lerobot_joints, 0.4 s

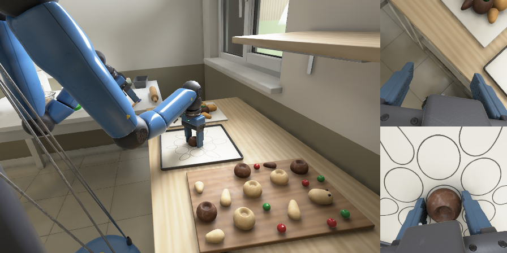R joints -15 18 84 0 -102 15, 532 -93 18, 0 0 -100, 0 -100 0, 58. L joints 6 -9 140 0 -100 0, 438 252 173, 52 5 -85, 10 -100 0, 94. Torso joints 680. Base. Camera 12 -675 459, 59 68 -43, 74 -67 -6
{"right_j1.pos": -15.1, "right_j2.pos": 18.4, "right_j3.pos": 83.7, "right_j4.pos": 0.2, "right_j5.pos": -101.9, "right_j6.pos": 15.2, "right_grip.pos": 61, "left_j1.pos": 5.9, "left_j2.pos": -8.7, "left_j3.pos": 140.4, "left_j4.pos": 0.2, "left_j5.pos": -100.2, "left_j6.pos": -0.2, "left_grip.pos": 100, "t1.pos": 679.8, "forward.pos": 0.0, "left.pos": 0.0, "turn_left.pos": 0.0}

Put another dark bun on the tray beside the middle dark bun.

{"right_j1.pos": -14.8, "right_j2.pos": 19.3, "right_j3.pos": 90.3, "right_j4.pos": 0.2, "right_j5.pos": -109.4, "right_j6.pos": 14.9, "right_grip.pos": 69, "left_j1.pos": 5.8, "left_j2.pos": -8.7, "left_j3.pos": 140.5, "left_j4.pos": 0.2, "left_j5.pos": -100.2, "left_j6.pos": -0.2, "left_grip.pos": 100, "t1.pos": 679.8, "forward.pos": 0.0, "left.pos": -0.1, "turn_left.pos": 0.0}
